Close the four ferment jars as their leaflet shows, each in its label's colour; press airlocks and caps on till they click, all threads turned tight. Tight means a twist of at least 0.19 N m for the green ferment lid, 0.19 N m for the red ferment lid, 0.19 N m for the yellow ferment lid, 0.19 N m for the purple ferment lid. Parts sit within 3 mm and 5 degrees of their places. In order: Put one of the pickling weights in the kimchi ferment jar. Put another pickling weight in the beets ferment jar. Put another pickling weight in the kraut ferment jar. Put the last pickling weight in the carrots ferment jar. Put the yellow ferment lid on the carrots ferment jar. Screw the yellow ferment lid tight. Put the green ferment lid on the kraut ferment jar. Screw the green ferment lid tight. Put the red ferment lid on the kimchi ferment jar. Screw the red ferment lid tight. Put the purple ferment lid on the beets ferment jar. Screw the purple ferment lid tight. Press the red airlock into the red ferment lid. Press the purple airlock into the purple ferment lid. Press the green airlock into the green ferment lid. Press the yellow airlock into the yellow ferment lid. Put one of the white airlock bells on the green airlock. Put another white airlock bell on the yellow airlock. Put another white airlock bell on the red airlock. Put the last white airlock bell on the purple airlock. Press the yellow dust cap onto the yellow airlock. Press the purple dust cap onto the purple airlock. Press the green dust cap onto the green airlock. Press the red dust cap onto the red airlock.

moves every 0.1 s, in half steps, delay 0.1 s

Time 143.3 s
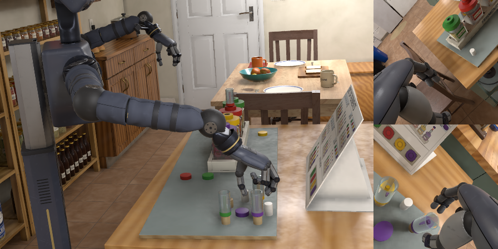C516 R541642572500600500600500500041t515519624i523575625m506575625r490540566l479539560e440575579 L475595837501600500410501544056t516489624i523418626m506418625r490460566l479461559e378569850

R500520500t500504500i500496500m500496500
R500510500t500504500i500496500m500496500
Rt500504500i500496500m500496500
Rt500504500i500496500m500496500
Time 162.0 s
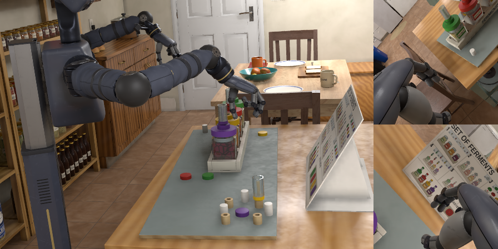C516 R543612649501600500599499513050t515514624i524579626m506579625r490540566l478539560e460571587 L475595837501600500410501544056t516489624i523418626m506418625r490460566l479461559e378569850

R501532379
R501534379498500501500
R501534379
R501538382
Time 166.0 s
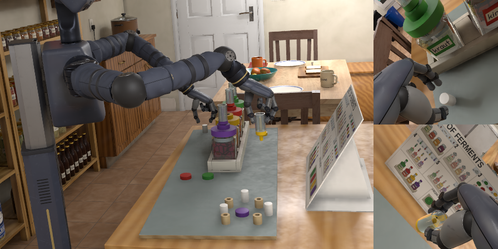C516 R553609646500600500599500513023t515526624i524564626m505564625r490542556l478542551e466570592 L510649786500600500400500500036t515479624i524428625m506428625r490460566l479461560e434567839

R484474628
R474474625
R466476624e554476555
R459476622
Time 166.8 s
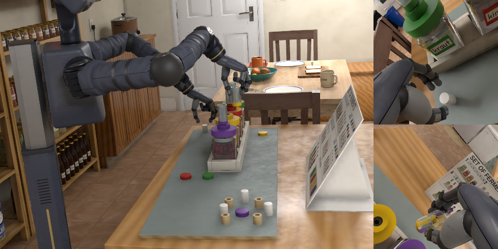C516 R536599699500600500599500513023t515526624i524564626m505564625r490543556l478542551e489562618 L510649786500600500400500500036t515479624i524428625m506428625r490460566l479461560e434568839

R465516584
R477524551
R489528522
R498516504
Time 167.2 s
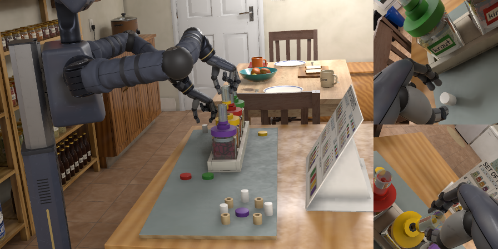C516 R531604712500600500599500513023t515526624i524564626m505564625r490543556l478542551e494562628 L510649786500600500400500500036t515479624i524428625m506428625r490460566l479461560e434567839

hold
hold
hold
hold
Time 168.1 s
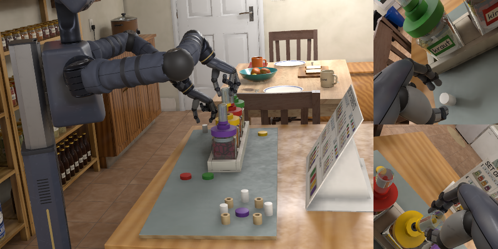C516 R531604712500600500599500513023t515526624i524564626m505564625r490543556l478542551e494562628 L510649786500600500400500500036t515479624i524428625m506428625r490460566l479461560e434567839

hold
R503506500502500503500
R504510499505500506500
R504518499
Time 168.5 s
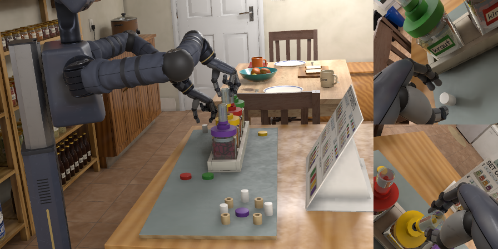C516 R531606712498600502599502513023t515526624i524564626m505564625r490543556l478542551e494563627 L510649786500600500400500500036t515479624i524428625m506428625r490460566l479461560e434567839

R502524499
R500532500
R498536501
R500538500
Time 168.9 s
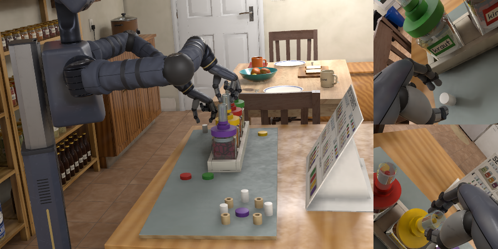C516 R531612712497600502599502513022t515526624i524564626m505564625r490543556l478542551e494567627 L510649786500600500400500500036t515479624i524428625m506428625r490460566l479461560e434567839

R499536498
R499536498
R500532497
R502518499e500496500
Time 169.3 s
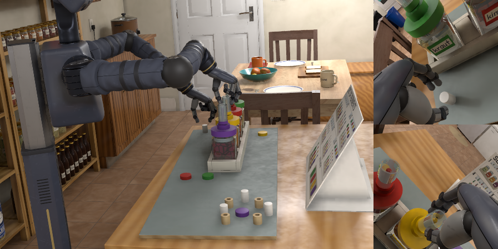C516 R531613712499600503599500513022t515526624i524563626m505564624r490543556l478542551e494568627 L510649786500600500400500500036t515479624i524428625m506428625r490460566l479461560e434567839

R499502498
R499500498
hold
hold
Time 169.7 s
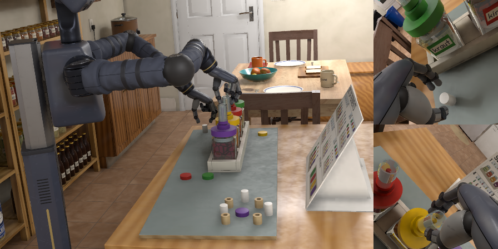C516 R531612712498600502599502513022t515526624i524563626m505564625r490543556l478542551e494566627 L510649786500600500400500500036t515479624i524428625m506428625r490460566l479461560e434567839

hold
Rt503526491i498485495m500488495 L499516498t500495500i500504500m500504500
R499500498t501509498i499495499m500496499 L499532498i500505500m500505500
Rt500499500i500501500m500501500 L499528498500502500500t500495500i500505500m500505500
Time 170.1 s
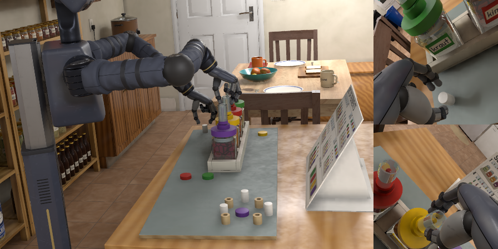C516 R531612712498600502599502513023t515526624i524564626m505564625r490543556l478542551e494566627 L510652786500600500400500500029t515475624i524431625m506431625r490460566l479461560e434569838

R500498500t500498500i499502500m500502500 L500514500t500495500i500505500m500505500
R499486498t500497500i500503500m500503500 Lt500496500i500505500m500505500
R499468498t500497500i500504500m500504500 Lt500496500i500505500m500505500
R501440494t500491500i500513499m500512500r500498504l501498503 L500500500t500496500i500505500m500505500
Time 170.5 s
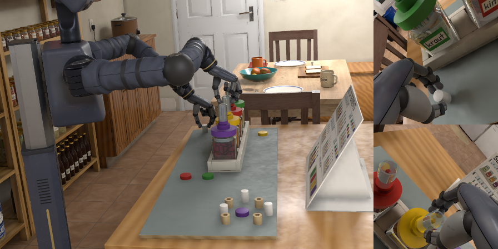C516 R531609712497600502599503513031t515522624i524568626m505568625r490543556l478542551e494565627 L510654786500600500400500501019t515471625i524437626m506437625r490460566l479461560e435571838

R503420488t500493500m501509500r500499503l500499503 Lt500498500i500506500m500505500
R505426458t500496500i500507499m501506500r500498507l500498505 Lt500497499i499502499m500501499
R510446426i500501500r500499504l500499503e467482442 L499498498t500492497i499503498m500502498r500500498l500500498
R513478398i500499500r500500504e453498422 L500484497t501486496i499504498m500504498r500500497l501500497
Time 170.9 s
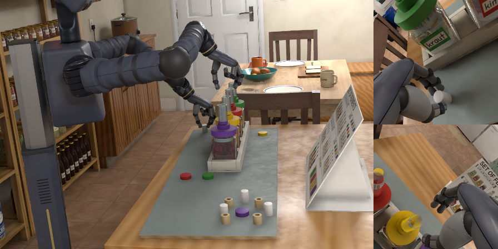C516 R533595703497600502599502513047t515516624i524578625m506577625r490541562l478540556e490560620 L510654786500600500400500501016t515470624i524439625m506438625r490460566l479461559e435571838

R514506382r500500502l500500502e443516412 L500464497t501486496i499506498m500505498r500500497
R514526379499500498500i500499500r500500502e436530410 L503432498t501488497r500500497l501499497
R515536381r500500502e431532417 L508402497m500506498r500500497
R515542384r500500502l501500501e430530428 L515382493500502500500r500500497l500500498
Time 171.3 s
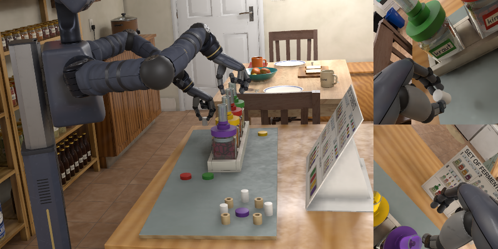C516 R536599677498600502599502513046t514516624i524577625m506577625r490541565l478540558e477565601 L511640786500600500400500501014t515468624i524439625m506438625r490460562l479460556e433563839

R515546384r500499501l501500501e430530438 L523376487r500500497l500500498
R515544384499500498500r500499501e428524445 L533376481
R515544384l500499501e429518452 L545378477500502500500r500499497l500499498
R513546385 L558386470500504500500
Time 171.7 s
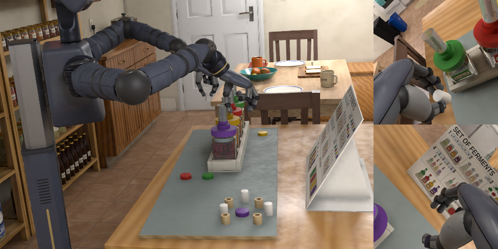C516 R540608652499600501599501513046t514516624i524577625m506577625r490540566l479539559e462570589 L518614782500600500400500502014t515468624i524439625m507439625r490460559l479460553e434550835

R515546386 L569394465
R516546385 L574408462500502500500r500499498l500499498
R515546384499500498500 L574426462500502500500
R515546384 L564464467500502500500
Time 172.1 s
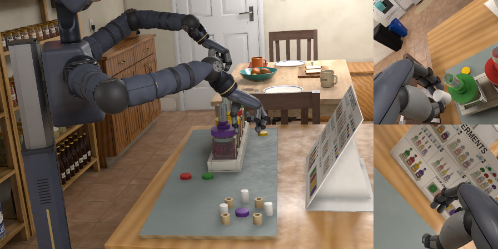C516 R543619627499600501599501513046t514516624i524577625m506577625r490540566l478539560e450573583 L534594774500600500400500504014t515468624i524439625m507439625r490458556l478459551e444543824

R515546386 L547498476r499498499e537500460
R514548389499502498500 L527520489e521504478
R513552390 L512528498
R512560393499500498500 L501520502
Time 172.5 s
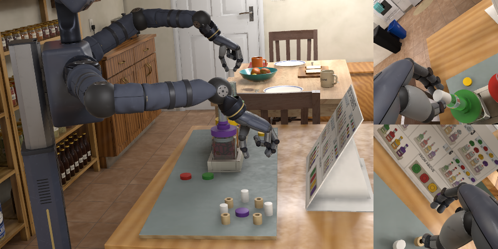C516 R547629603499600501599501513046t515516624i524577625m506577625r490540566l478539560e446574581 L541596771500600500400500505014t515468624i524439625m507439625r490457556l478458551e450544818

R513566400
R509570421
R506568444
R504552469496500498500
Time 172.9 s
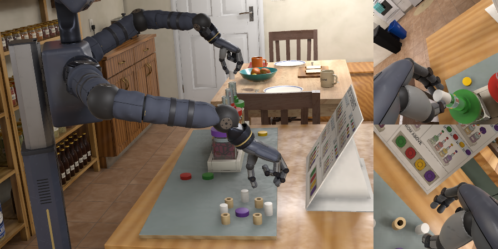C516 R549644585499600501599501513046t514516624i524577625m506577625r490540566l478539560e449576582 L540597771500600500400500505014t515468624i524439625m507439625r490457556l478458551e450544819

R503534490
R500516500
R498504501500500500500
hold
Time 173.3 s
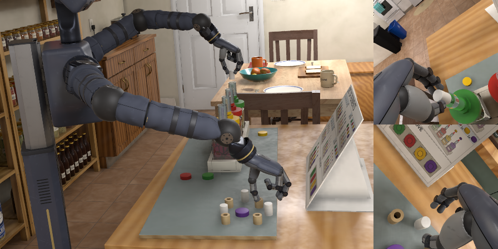C516 R550649584500600500599500513046t514516624i524577625m506577625r490540566l478539560e450577583 L540597771500600500400500505014t515468624i524439625m507439625r490457556l478458551e450544819

hold
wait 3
R500500503
hold
L500500500
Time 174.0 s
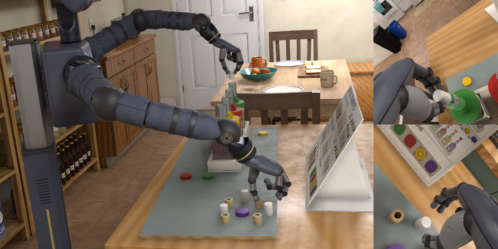C516 R550649584500600500599500513046t515516624i524577625m506577625r490540566l478539560e450577583 L540597771500600500400500504014t515468624i524439625m507439625r490457556l478458551e450544819

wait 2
L497510500503500498500
L497520500506500495500
L498528501
L500530500t502489497m499506497
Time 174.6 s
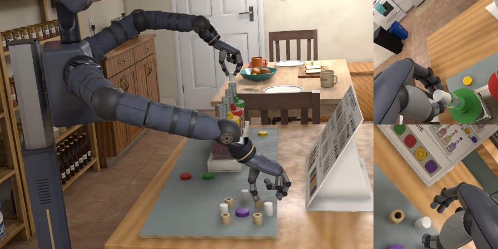C516 R549649584500600500599500513046t514516624i524577625m506577625r490540566l478539560e450577583 L540600771502600503400502504014t515468624i524439625m507439625r490457556l478458551e450545819

L500526500
L498518501
hold
L500502500
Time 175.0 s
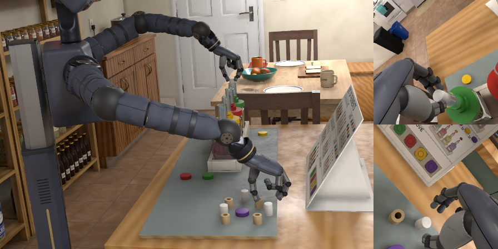C516 R550649584500600500599500513046t515516624i524577625m506577625r490540566l478539560e450577583 L540605771502600503400502504014t516468624i524439625m506439624r490457556l478458551e450547820

hold
hold
R500516500t500505500i500496500m500496500 L500498500t500491498i499505499m500503499
R498530501i500495500 Lt500497500i500502500m500501500
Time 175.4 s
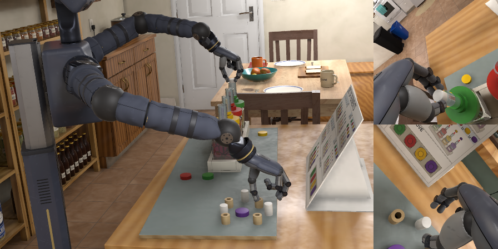C516 R550650584500600500599500513044t515517625i524576625m506576625r490540566l478539560e451577583 L540605771502600503400502505014t516468624i524439625m506439624r490457556l478458551e451547819

R498528501t500505500i500495500m500495500 Lt500501500i500499500m500499500
R500514500t500505500i500495500m500495500 L498496501t500502500i500498500m500498500
R500504500t500504500i500495500m500496500 L495484504t500503500i500496500m500497500
Rt500504500i500495500m500496500 L487470510t500504500i500496500m500496500e486484508
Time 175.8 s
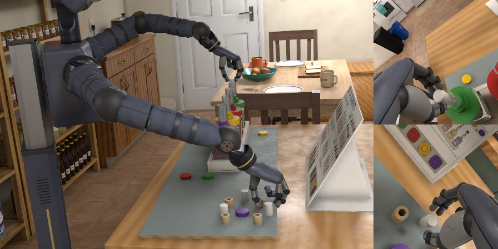C516 R550654584500600500599500513031t515523625i524569625m506570625r490540566l478539560e452578584 L540603771502600503400502505019t516471625i524436626m506437625r490457556l478458551e450547820

Rt500505500i500495500m500496500 L465464533t500505500i500494500m500494500r500502504l500501504e462480530
Rt500505500i500495500m500496500 L439466558500502500500m500494501r500501504l500501503e435484557
Rt500505500i500495500m500495500 L417474579498504501500t499503500r500502507l501502506e414500576
Rt500505500i500494500m500495500 L407484589497504502500r500501504l500500503e401510578
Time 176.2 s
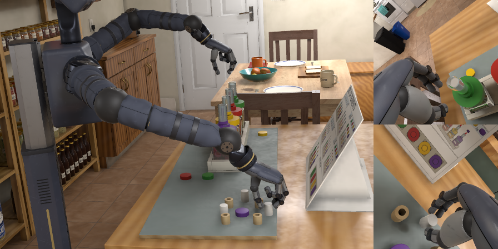C516 R549654584500600500599500513020t515529625i524563626m506565625r490540566l478539560e452578584 L528596782503600503400502506030t516476625i524430626m506430626r490459560l478460555e437544830

Rt500505500i500494500m500495500 L404494591497504502500r500500503l500500503e393520575
Rt500500499i500500499m500495500 L404498591498504504500r500500502l500500502e389528565
Rm500495500 L404498591498504504500r500500502e387538557
R500498500t501506499i499495499m500500499 L406498590r500500502e386546547
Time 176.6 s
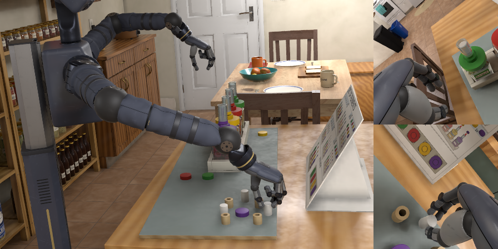C516 R549654584500600500599500513017t514528624i524562625m506559626r490540566l478539560e452578584 L507595801501600501400501508032t515477625i524430626m506430626r490459564l478460558e413550845

R500484503t501512498i499492499m500499499r500500498l501501499 L414500581500504503500r500500502l501500501e396544534
R499470508i499493499r500500497l501500497 L425502570
R496450531t501512497i499493498m500497498r500500497l501500497 L447500549r500501501
R492438560t502511497i498492498m500496498r500500497l501500497 L470500529500500503500l500501501
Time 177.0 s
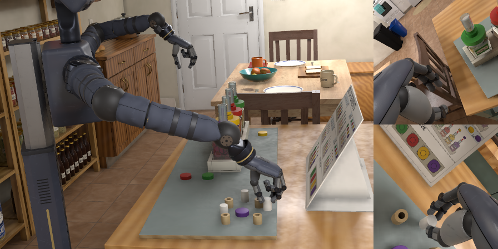C516 R549648587500600500599500513015t513531625i525561626m506560625r490540564l479539557e449576583 L491595816501600500401501510032t515477625i524430626m506430626r490459566l479460559e394559850

R490432587t503512497r500500497 L487498513
R488434601t503513496i498491497m500495498r500500497l500500498 L497500505
R486438608t503514496i498490497r500500497l500500498
R484442612t503515496l500500498
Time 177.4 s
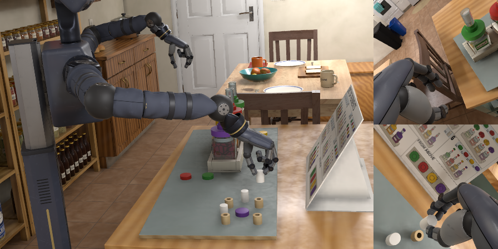C516 R546634608500600499599500513014t514531624i524561626m507560625r490540560l479539554e446574581 L489595817500600500401500510032t515477625i524430626m506430626r490460566l478461560e392560850

R485446614m499495498r500501497l500501498
R487446615l500501498
R487446615i498489496e538490516 Le502500499
R485444614r499501499l500501499e546486520
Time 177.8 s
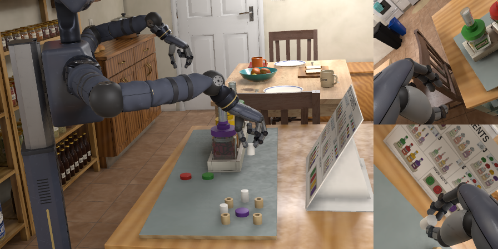C516 R542622633500600499599500513014t514531625i525561626m506560625r490541557l479540552e452573583 L489595817500600500401500510032t515477625i524430626m506430626r490460566l478461560e392560850

R485444614e550486524
R484448615501500502500e562486533
R485444614t504514496r500501499l500501499e568484541
R485444614e571480548
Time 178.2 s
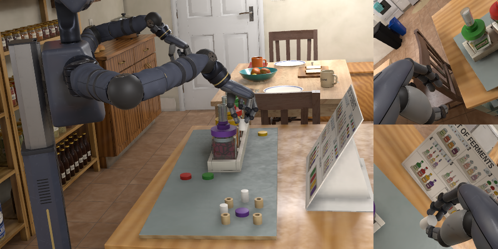C516 R539610657501600500599500513014t513531625i525560626m506559624r490541557l478541551e464570590 L489595817500600500401500510032t515477625i524430626m506430626r490460566l478461560e392560850

R485446614e571474554
R484446615e572468565
R484446615e570466572
R485450616e567464582
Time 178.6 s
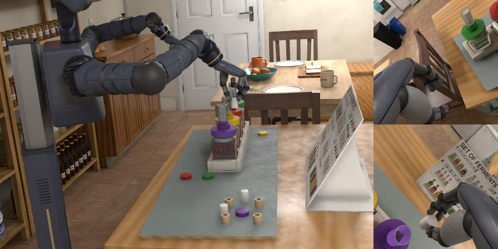C516 R535598682500600500599500513014t514531625i525561626m506559624r490542556l478542551e480563605 L489595817500600500401500510032t515477625i524430626m506430626r490460566l478461560e392560850

R485458616e562464588
R484468615i497489496m500497499r500501500e555468592
R487490600e543482580
R490514577e531494565
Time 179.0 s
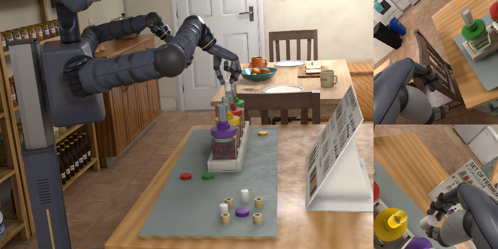C516 R532591706500600500599500513014t514531625i524561626m506559625r490543556l478542551e491557624 L489595818500600500401500510032t515477625i524430626m506430626r490460566l478461560e392560850

R494528543
R497528515
R498518501
hold
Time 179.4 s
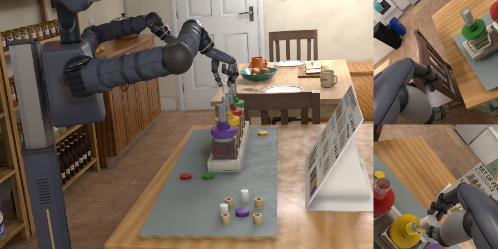C516 R531597712500600500599500513014t514531625i524561626m506559625r490543556l478542551e494558629 L489595817500600500401500510032t515477625i524430626m506430626r490460566l478461560e392560850

hold
hold
R502508496507500499500
R502518493512500498500
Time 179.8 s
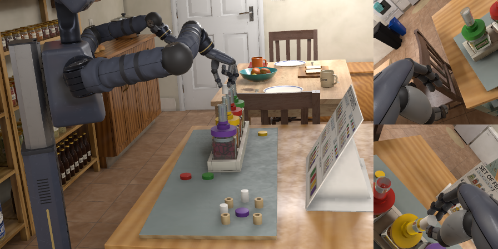C516 R531597712500600502599499513014t514531625i524561626m506559625r490543556l478542551e493559628 L489595818500600500401500510032t515477625i524430626m506430626r490460566l478461560e392560850

R502528493509500498500
R500532497
R501526502
R501518502 L500500503
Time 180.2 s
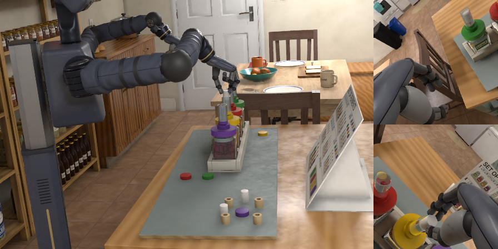C516 R531603711501600506599498513014t514531625i524561626m506559625r490543556l478542551e493563625 L489595817500600500401500510032t515477625i524430626m506430626r490460566l478461560e392560850

hold
R499502498
hold
hold
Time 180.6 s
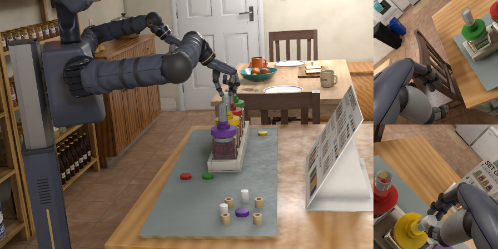C516 R531604711501600506599498513014t514531625i524561626m506559625r490543556l478542551e493564625 L489595817500600500401500510032t515477625i524430626m506430626r490460566l478461560e392560850

Rt503511497i498491497m500498499
R500498500t501504499i499497499m500499500
Rt500499500i500501500m500501500
R500496500t500498500i500502500m500502500
R500490500t500497500i500503500m500503500
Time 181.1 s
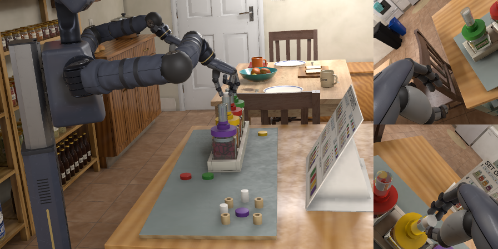C516 R531604711501600506599498513018t514529625i524563626m506561625r490543556l478542551e493564625 L489595817500600500401500510032t515477625i524430626m506430626r490460566l478461560e392560850

R500482500t500496500i500504500m500504500
R500468500t501494499i500508499m500508500r500499502l500498504
R498460501r500498506l500499503
R498466501t501498500i500504500r500498506l501498505
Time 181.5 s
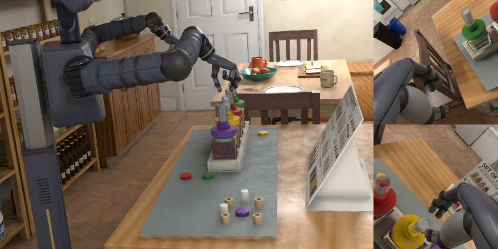C516 R531598711501600506599498513030t514523624i524570625m506568625r490541559l478540553e493561626 L489595817500600500401500510032t515477625i524430626m506430626r490460566l478461560e392560850

R500478500m500502500r500499502
R500490500r500500502l500500502
Rr500500502l500500502
hold
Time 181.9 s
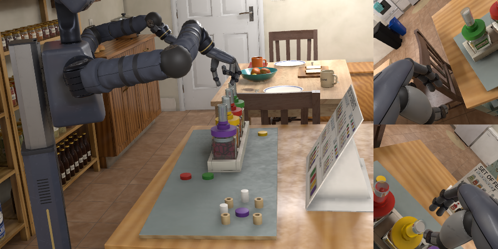C516 R531595711501600506599498513032t515523625i524571626m506570625r490540563l478539557e493560626 L489595817500600500401500510032t515477625i524430626m506430626r490460566l478461560e392560850

Rr500500502
R499500498r500500502l500500502
Rr500500502
B500500498
Rl501500501 B500500490
B500500479
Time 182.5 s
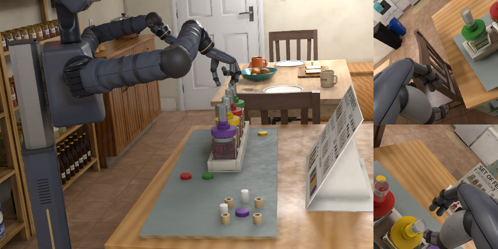C516 R531595710501600505599498512032t515523625i524571626m506570625r490540566l478539559e492560625 L490595817500600500401500511032t515477625i524430626m506430626r490460566l478461560e393560850

B500500468
R502500496 L502500496 B500500458
L502500496 B500500448
R500500497 B500500440
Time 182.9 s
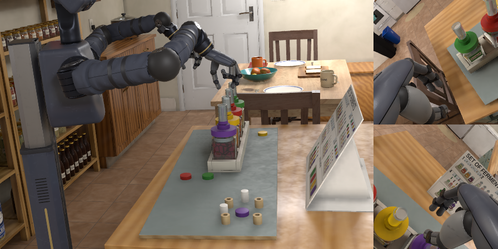C516 R530595692502600505600498500032t515523625i524571626m506570625r490540566l479539560e481560613 L503595803500600500403500523032t515477625i524430626m506430626r490460566l478461560e410560848

L500498497 B500500434
R498500497e496494495 L500498497 B500500429
B500500424
B500500421
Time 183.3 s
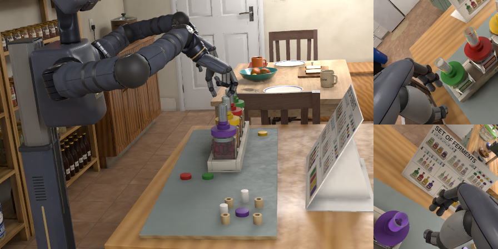C516 R523595662503600505598498479032t515523625i524571626m506570625r490540566l479539560e458559595 L520595777500600500410500543032t515477625i524430626m506430626r490460566l478461560e439560840

B500500420
B500500421
B500500423
B500500427
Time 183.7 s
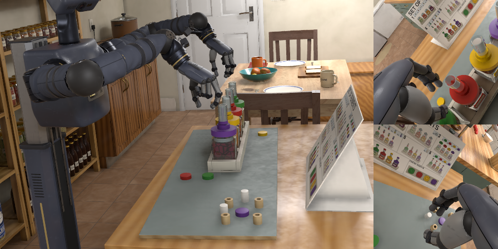C516 R508595632504600504590498456032t515523625i524571626m506570625r490540566l479539560e429559581 L532595743500600500423500563032t515477625i524430626m506430626r490460566l478461560e469560824

B500500432
B500500439
B500500447
R501500502 B500500455
